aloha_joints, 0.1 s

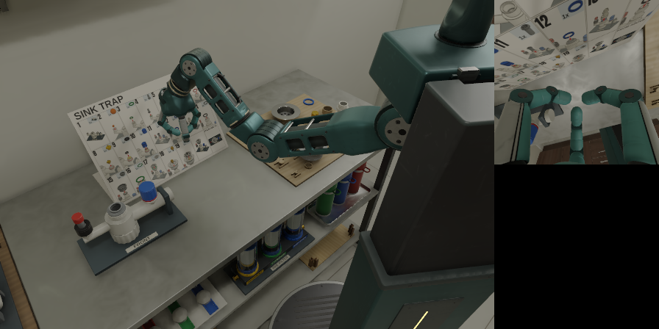R joints -54 54 83 12 -99 167, 395 467 160, -1 -2 -100, -29 -96 2, 19, tips 0 -18 136, 15 9 136, -16 9 137. Torso joints 566. Base. Camera -426 358 783, 73 -7 -68, -11 -99 -2
[-0.937, 0.937, 1.443, 0.217, -1.731, 2.907, 0.13, 0.000, -0.018, 0.136, 0.015, 0.009, 0.136, -0.016, 0.009, 0.137, 0.566, 0.000, 0.000, 0.000]

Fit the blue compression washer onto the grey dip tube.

[-0.842, 0.892, 1.506, 0.215, -1.747, 2.914, 0.13, 0.000, -0.018, 0.136, 0.015, 0.009, 0.137, -0.016, 0.009, 0.137, 0.566, 0.000, 0.000, 0.000]
